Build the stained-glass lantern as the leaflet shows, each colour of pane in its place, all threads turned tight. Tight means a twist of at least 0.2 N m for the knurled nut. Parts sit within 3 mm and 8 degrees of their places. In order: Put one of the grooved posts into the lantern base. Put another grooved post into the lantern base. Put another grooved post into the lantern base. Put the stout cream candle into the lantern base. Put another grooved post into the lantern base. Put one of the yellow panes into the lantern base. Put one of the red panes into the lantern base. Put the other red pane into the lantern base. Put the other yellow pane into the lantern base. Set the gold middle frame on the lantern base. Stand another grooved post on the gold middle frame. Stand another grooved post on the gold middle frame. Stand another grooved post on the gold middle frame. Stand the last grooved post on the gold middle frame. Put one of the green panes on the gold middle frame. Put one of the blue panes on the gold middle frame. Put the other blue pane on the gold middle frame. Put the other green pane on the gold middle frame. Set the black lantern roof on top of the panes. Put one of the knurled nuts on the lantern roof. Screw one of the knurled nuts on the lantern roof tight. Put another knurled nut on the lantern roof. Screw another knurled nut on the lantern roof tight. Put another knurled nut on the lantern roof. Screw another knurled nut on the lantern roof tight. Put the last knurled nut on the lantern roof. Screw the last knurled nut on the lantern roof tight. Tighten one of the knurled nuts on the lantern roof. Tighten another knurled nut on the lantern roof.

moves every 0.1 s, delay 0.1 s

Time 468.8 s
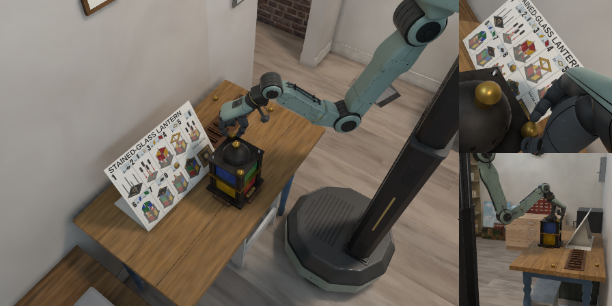C553 R505761479500600500400500509014t517532648i524578650m509553580r487550571e609748490

Rt490509500i509492500m500500502
Rt498509500i502492499r500500501
Rt505509499i496491498r500500501
Rt508509499i495491498m500500501r500500501
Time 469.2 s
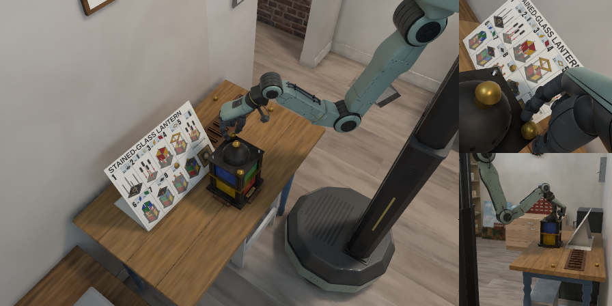C553 R505761479500600500400500509001t502541649i537570650m509553582r487550573e608748490

R500500500t508504500i496494499r500500501
Ri496495498
Rt508503500i495495498r500500501
Rt510503499i495495498m500500501
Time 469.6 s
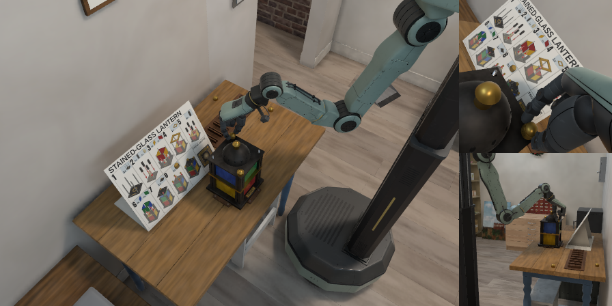C553 R505761479500600500400500509000t505543649i534569651m509553583r487550574e608748490

Rt511504498i494495497
Rt511504498i493495497
Rt511506498i493494497
Rt511507498i495493498
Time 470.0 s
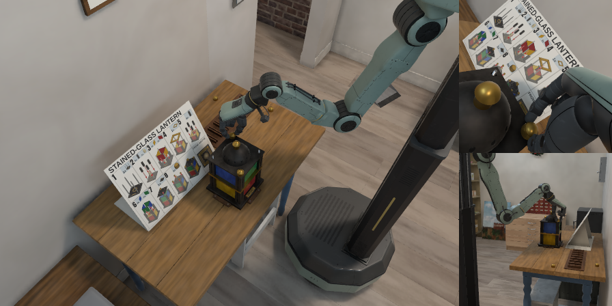C553 R505761479500600500400500509006t511538648i528573651m509553584r487550575e608748490

Rt509508498i497492498
Rt504499500i498501500
Rt502496500i499504500
Rt500496500i500504500
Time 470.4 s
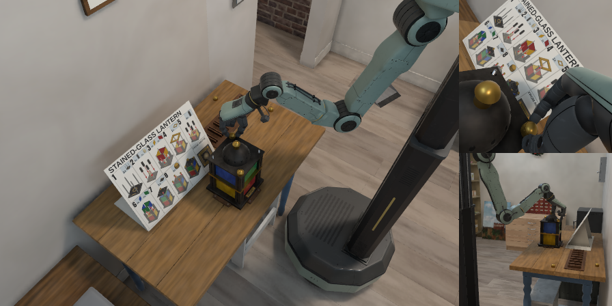C553 R505761479500600500400500509010t518536649i521575651m509553584r487550575e609749490

Rt496498500i505502500
R500500500t489502500i511499500
Rt485506500i514494500
Rt487508500i512492500
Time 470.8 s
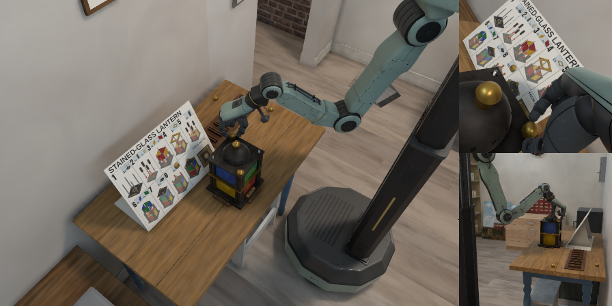C553 R505761479500600500400500509014t514533649i527578651m509553584r487550575e609748490

Rt495508499i505492499
Rt503509499i498492498
Rt507510499i494491498
Rt508506500
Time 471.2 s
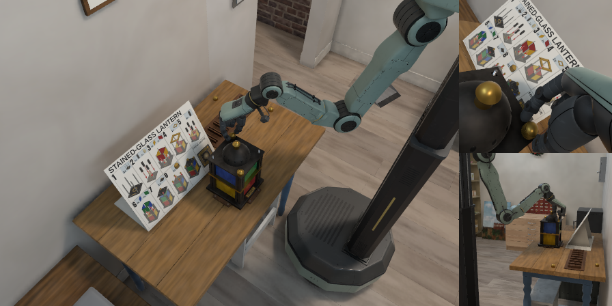C553 R505761479500600500400500509000t504542648i537568650m509553584r487550575e608748490

Rt507504500i496495499
Rt508504500i496495498
Rt509504499i495495498
Rt510504498i494496497
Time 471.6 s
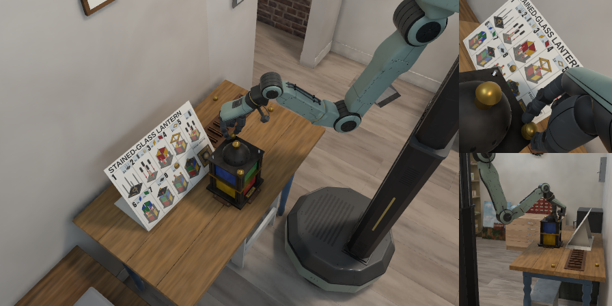C553 R505761479500600500400500509000t506542649i534569651m509553584r487550575e608748490

Rt511504498i493495497
Rt511506498i493494497
Rt511507498i494493498
Rt510508498i496492498
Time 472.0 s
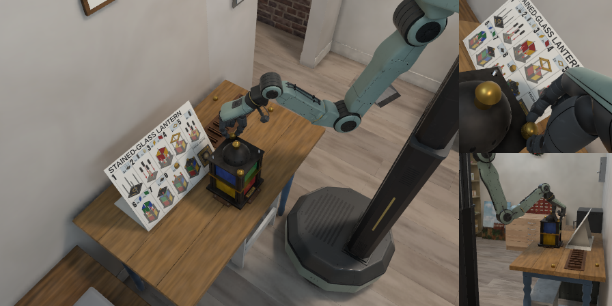C553 R505761479500600500400500509007t513537649i526574651m509553584r487550575e609748490

Rt504500500i497501500
Rt502497500i499503500
Rt501496500i500505500
Rt498497500i503503500
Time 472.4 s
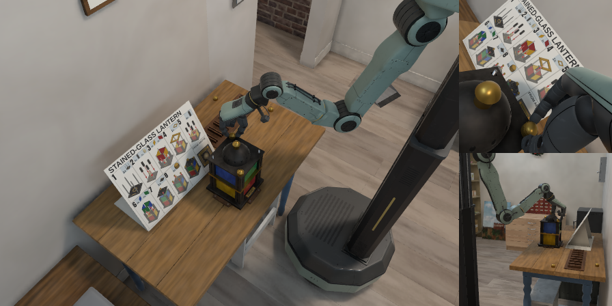C553 R505761479500600500400500509011t519535649i521576651m509553584r487550575e609748490

Rt491500500i508500500
Rt485504500i513495500
Rt485508500i513492500
Rt492509499i508492499
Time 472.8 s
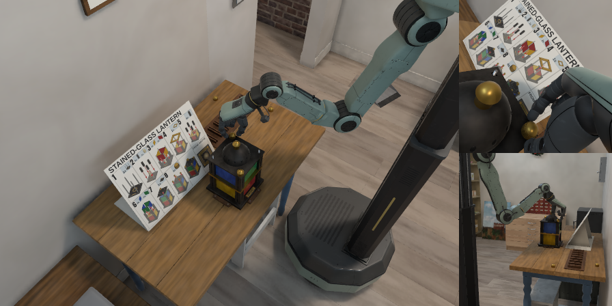C553 R505761479500600500400500509013t510533649i530577651m509553584r487550575e609748490

Rt500509499i501492499
Rt506509499i496491498
Rt508509499i495491498
Rt508504500i496494498
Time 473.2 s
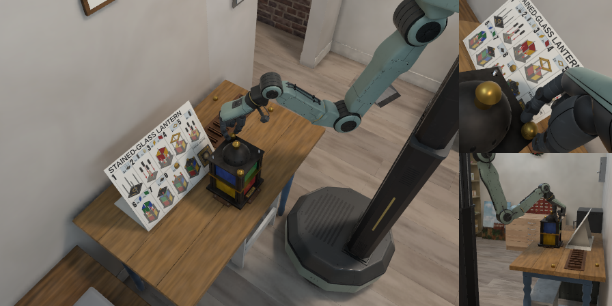C553 R505761479500600500400500509000t504543648i536568650m509553584r487550575e608748490

Ri496495498
Rt509503500i495496498
Rt510503499i494496498
Rt511504498i493496497
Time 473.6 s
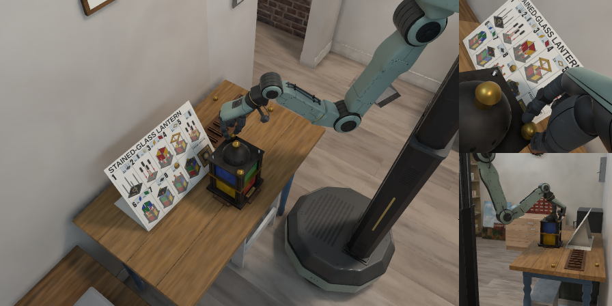C553 R505761479500600500400500509000t506542649i533569651m509553584r487550575e608748490

Rt511505498i493495497
Rt512506498i494493497
Ri495492498
Rt508508498i497492498
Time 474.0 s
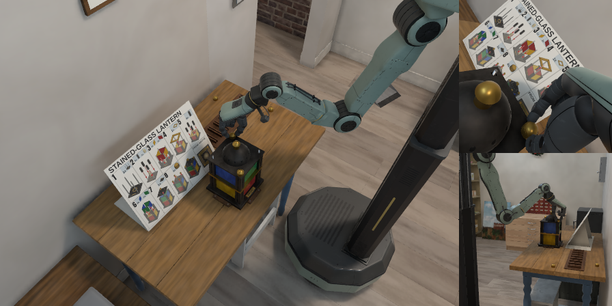C553 R505761479500600500400500509008t514537649i525574650m509553584r487550575e609748490

Rt503498500i498502500
Rt502496500i500504500
Rt500496500i501504500
Rt494498500i506502500
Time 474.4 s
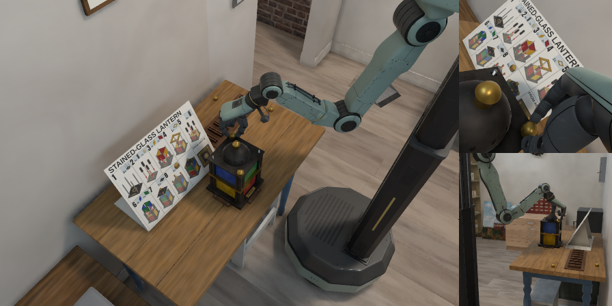C553 R505761479500600500400500509012t519534649i521577651m509553584r487550575e609748490

Rt488503500i512498500
Rt484507500i514493500
Rt489509500i511492500
Rt496509499i503492499
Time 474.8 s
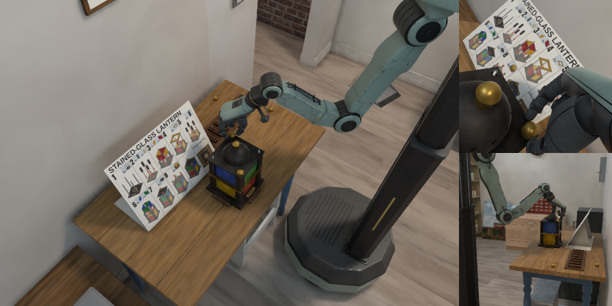C553 R505761479500600500400500509011t507535649i533576651m509553584r487550575e609748490

Rt504509499i497491498
Rt507509499i494491498
Rt508505500
Rt508504500i496495498
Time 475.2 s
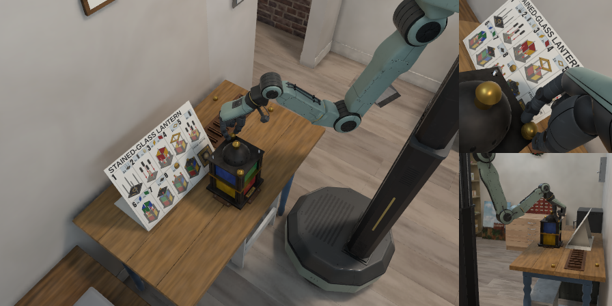C553 R505761479500600500400500509000t504544648i535568650m509553584r487550575e608748490

Rt509503500i496495498
Rt510503499i495496498
Rt511504499i494495498
Rt511505498i493495497
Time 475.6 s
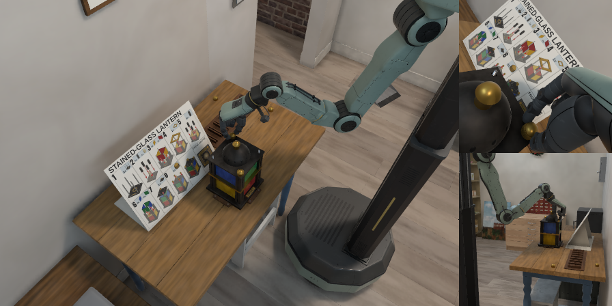C553 R505761479500600500400500509002t507541649i532570651m509553584r487550575e608748490

Rt511506498i493494497
Rt511507497i495493497
Rt509508498i496492498
Rt504499500i497501500
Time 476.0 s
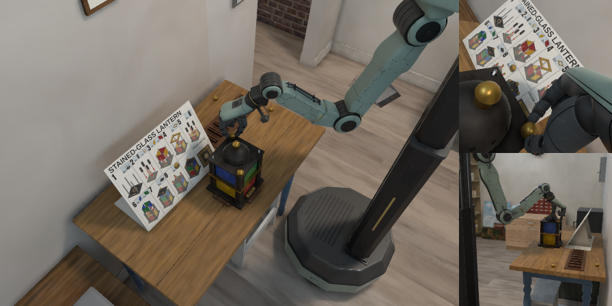C553 R505761479500600500400500509008t515537649i523574651m509553584r487550575e609748490

Rt502497500i499504500
Rt501496500i500505500
Rt497497500i504503500
Rt490500500i510499500
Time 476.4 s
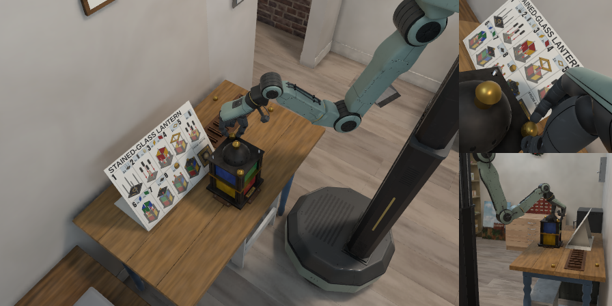C553 R505761479500600500400500509013t519533649i521578651m509553584r487550575e609748490

Rt485505500i514494500
Rt486509500i513492500
Rt493509499i506492499
Rt501509499i499492498
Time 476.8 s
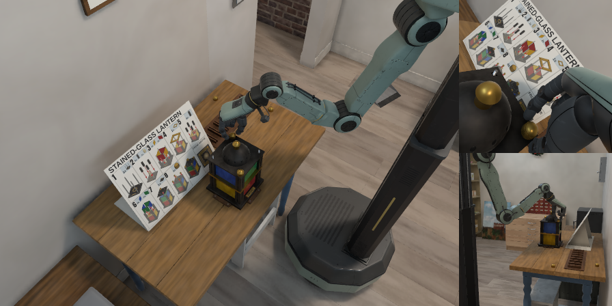C553 R505761479500600500400500509008t504536649i536574651m509553584r487550575e609748490

Rt507509499i495491498
Rt508508499i495492498
Rt508504500i496494499
Rt508503500i496495498
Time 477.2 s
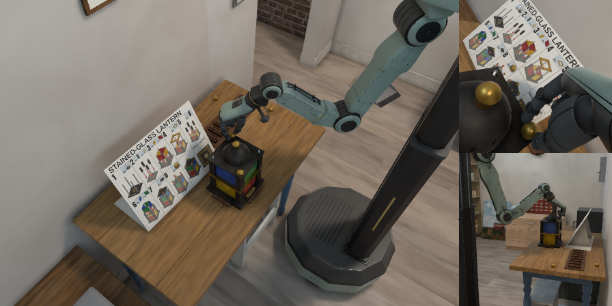C553 R505761479500600500400500509000t504544648i535568650m509553584r487550575e608748490

Rt509503500i495495498
Rt510504499i494496498
Rt511504499i493495498
Rt512505498i494495497
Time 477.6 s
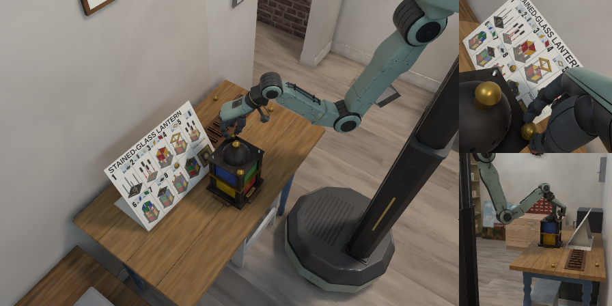C553 R505761479500600500400500509003t508540649i531571651m509553584r487550575e608748490

Rt511507498i494494497
Rt510508497i495493497
Ri497492498
Rt503498500i498502500
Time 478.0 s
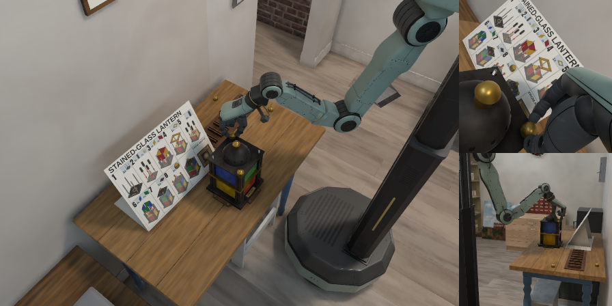C553 R505761479500600500400500509008t516536649i522575650m509553584r487550575e609748490

Rt502495500i500505500
Rt500496500i502504500
Rt493499500i507501500
Rt487504500i513497500
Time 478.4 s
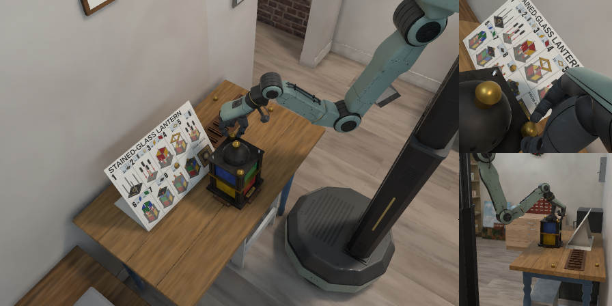C553 R505761479500600500400500509015t519532649i521579650m509553584r487550575e609748490

Rt485508500i514493500
Rt490509500i510492500
Rt498508499i502492499
Rt505509499i496491498
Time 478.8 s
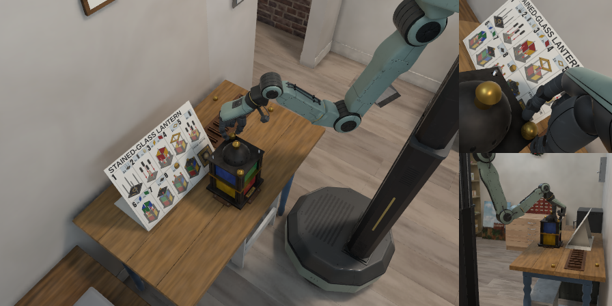C553 R505761479500600500400500509005t503539649i538573651m509553584r487550575e608748490

Rt508509499i494491498
Rt508505500i496494499
Rt508504500i496495498
Rt508504500i495495498
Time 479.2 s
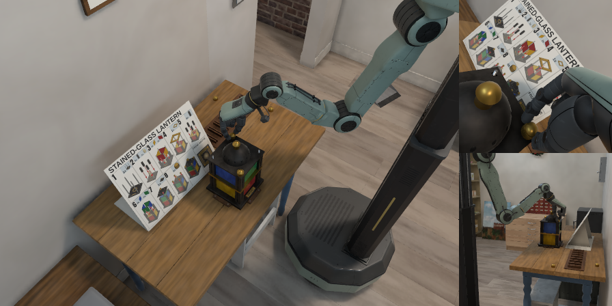C553 R505761479500600500400500509000t505543648i535568651m509553584r487550575e608748490

R500501500t509504499i494495498
Rt511504498i494495497
Rt512505498i494495497
Rt512506498i494494497
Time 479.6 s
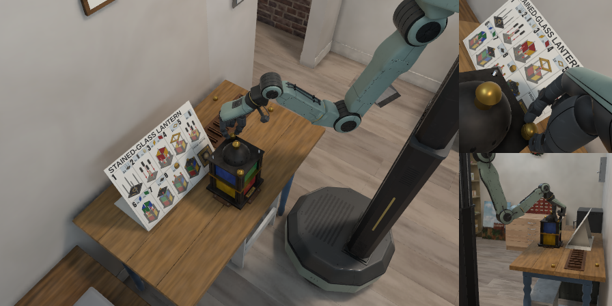C553 R505761479500600500400500509004t509539649i530572651m509553584r487550575e608748490

Rt511507498i495493498
Ri496492498
Rt503499500i497501500
Rt502496500i499504500
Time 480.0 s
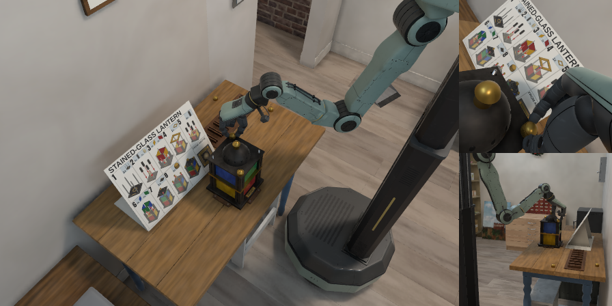C553 R505761479500600500400500509009t518536649i522575651m509553584r487550575e609749490

Rt501496500i501505500
Rt496498500i505503500
Rt489502500i511499500
Rt485506500i514494500
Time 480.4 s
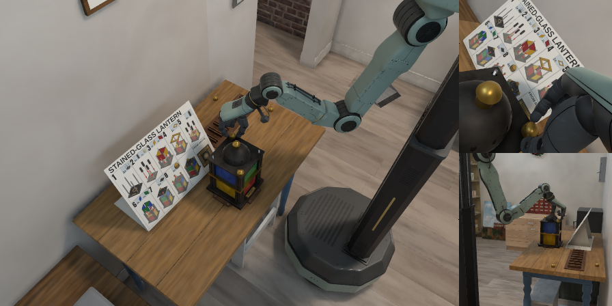C553 R505761479500600500400500509015t518532649i523579651m509553584r487550575e609749490

Rt487508500i512492500
Rt495508499i505492499
Rt503509499i498491498
Rt507510499i494490498
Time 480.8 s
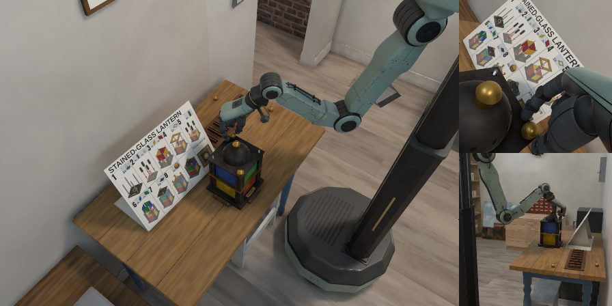C553 R505761479500600500400500509004t502540649i538571651m509553584r487550575e609748490

Rt508506500i495493499
Rt508505500i496495499
Rt508504500i496495498
Rt509504499i495495497
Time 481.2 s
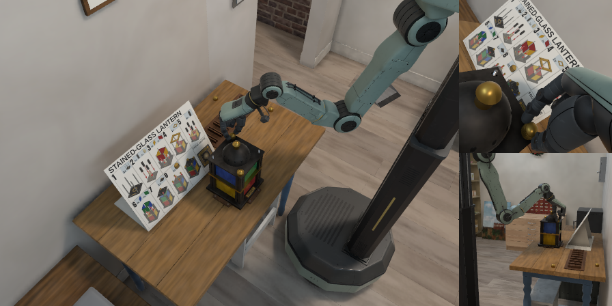C553 R505761479500600500400500509000t505542649i534568651m509553584r487550575e609748490

Rt510504498i494495497
Rt511505498i493495497
Rt511506498i493494498
Rt510507498i494493498
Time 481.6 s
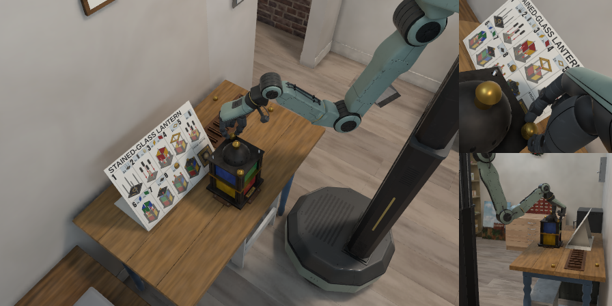C553 R505761479500600500400500509006t511538649i529572650m509553584r487550575e609749490

Rt509508498
Rt504500500i497501500
Rt503497500i499503500
Rt502496500i500505500
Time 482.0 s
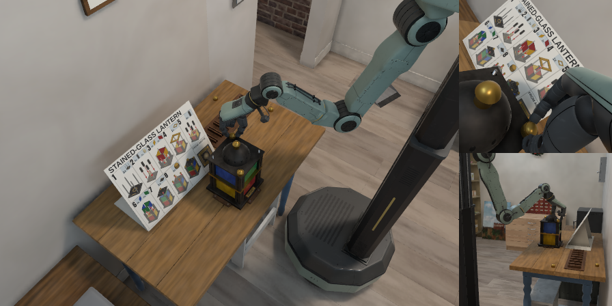C553 R505761479500600500400500509010t518535649i521575651m509553584r487550575e609749490

Rt499497499i503503499
Rt491500500i508500500
Rt485505500i513496500
Rt485508500i513492500
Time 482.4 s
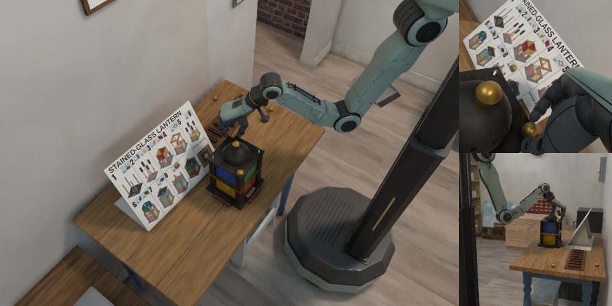C553 R505761479500600500400500509015t516532649i525579650m509553584r487550575e609748490

Rt492509499i508492499
Rt500509499i501492499
Rt506509499i496491498
Rt508509499i495491498
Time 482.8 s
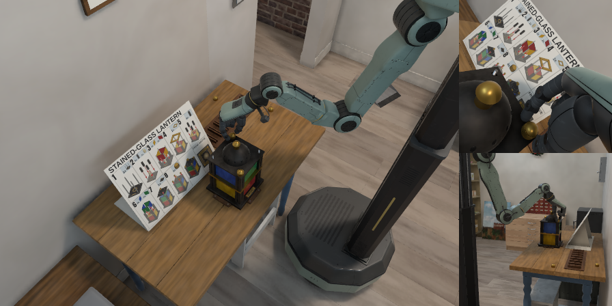C553 R505761479500600500400500509000t503542648i537569650m509553584r487550575e609748490

Rt508505500i496494498
Rt508504500i495495498
Rt509503500i495496498
Rt510503499i494496498
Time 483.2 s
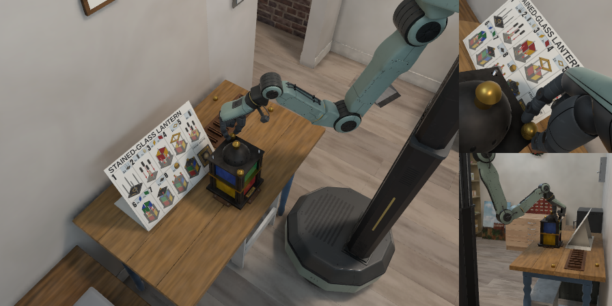C553 R505761479500600500400500509000t505543648i535569650m509553584r487550575e609748490

Rt511504499i493495498
Rt511505498i493494497
Rt511507498i494494498
Rt510508498i495493498
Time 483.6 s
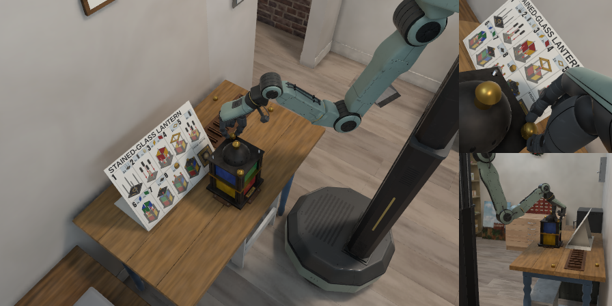C553 R505761479500600500400500509007t512538649i527573651m509553584r487550575e609748490

hold
Rt503498500i498502500
Rt502495499i500504499
Rt500496499i501504499
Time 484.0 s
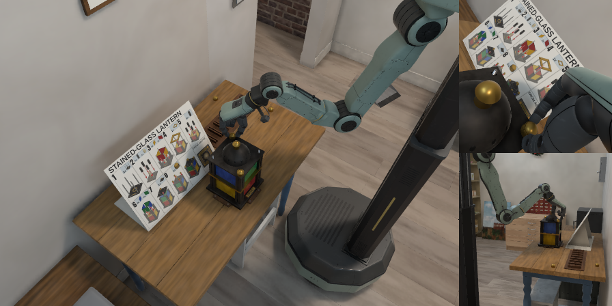C553 R505761479500600500400500509010t518535649i521575651m509553584r487550575e609749490

Rt494498500i506502500
Rt488503500i512498500
Rt485507500i515493500
Rt489509500i511492500
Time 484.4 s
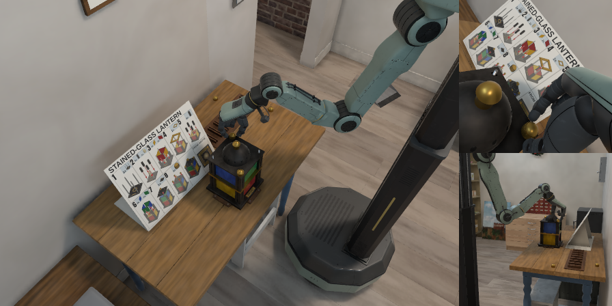C553 R505761479500600500400500509014t513532649i528578650m509553584r487550575e609748490

Rt496509500i503492500
Rt504509500i497491499
Rt507509499i494490498
Rt508505500i495494498
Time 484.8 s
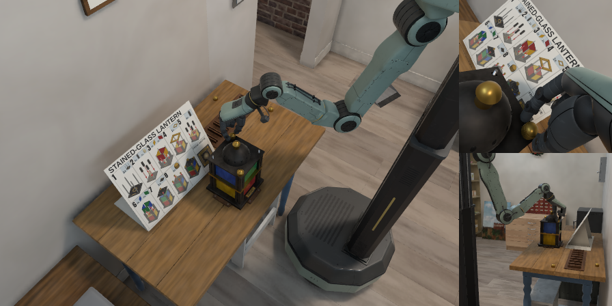C553 R505761479500600500400500509000t504543649i537568650m509553584r487550575e609748490

hold
Rt508504500i495495498
Rt510504499i495496498
Rt511503498i494496497
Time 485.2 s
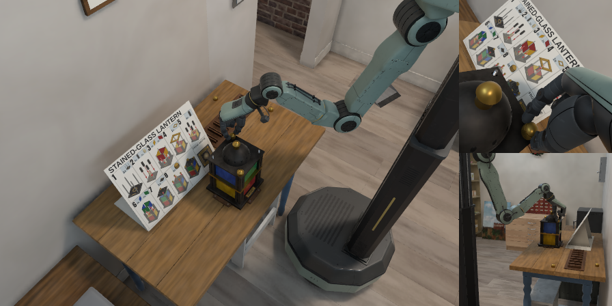C553 R505761479500600500400500509000t506543649i534569651m509553584r487550575e609748490

Rt511504498i493495497
Rt511505498i494494498
Rt509507498i494493498
Rt508508498
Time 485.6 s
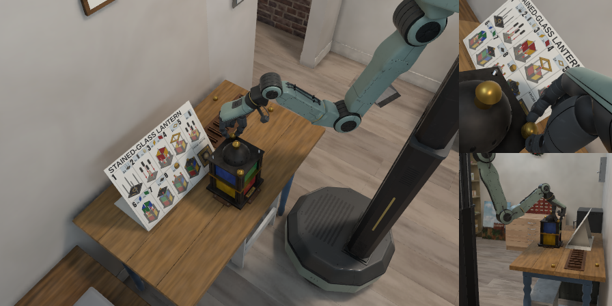C553 R505762479500600500400500509007t514537649i526574651m509553584r487550575e609749490

Rt503499500i497501500
Rt502497500i499504500
Rt501496499i500505499
Rt497497499i504503499
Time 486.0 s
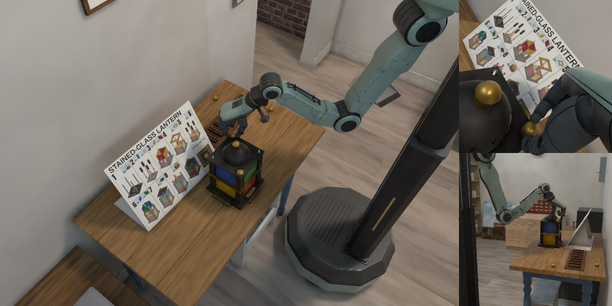C553 R505761479500600500400500509012t519534649i521576651m509553584r487550575e609749490

Rt490501500i510499500
Rt485506500i514495500
Rt486509500i513492500
Rt493508500i506492500
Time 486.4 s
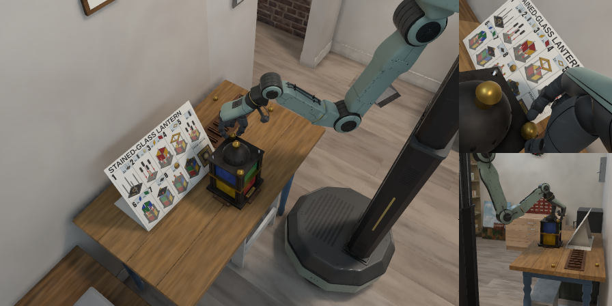C553 R505761479500600500400500509012t509534649i532577650m509553584r487550575e609748490

Rt501508499i499492499
Rt507509499i495491498
Rt508508499i495491498
Rt508504500i496494499
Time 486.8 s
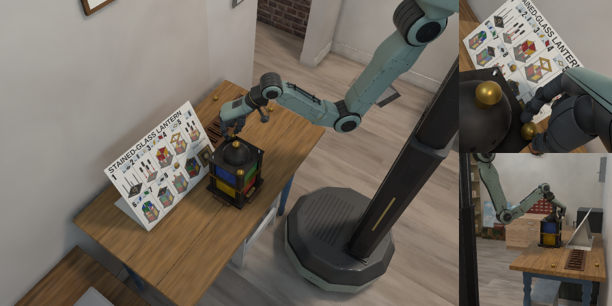C553 R505761479500600500400500509000t504543648i536568650m509553584r487550575e609748490

Rt508504500i495495498
Rt509503500i495496498
Rt510504499i494496497
Rt511504498i493495497
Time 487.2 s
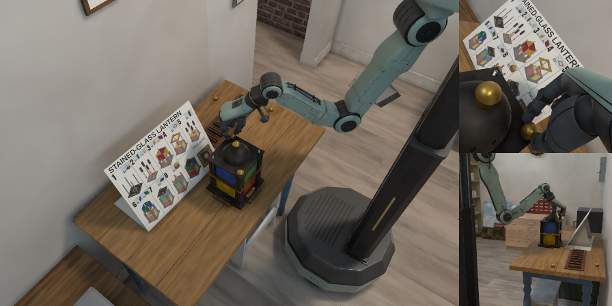C553 R505761479500600500400500509001t506541649i533570651m509553584r487550575e609748490

Rt512505498i493495497
Rt511506498i494493498
Rt510508498i496492498
Ri498492498
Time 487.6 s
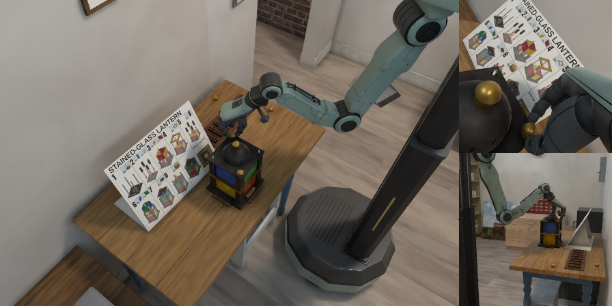C553 R505762479500600500400500509008t515537649i524574650m509553584r487550575e609749490

Rt503498500i499502500
Rt501495500i499505500
Rt499496500i501504500
Rt493499500i507501500
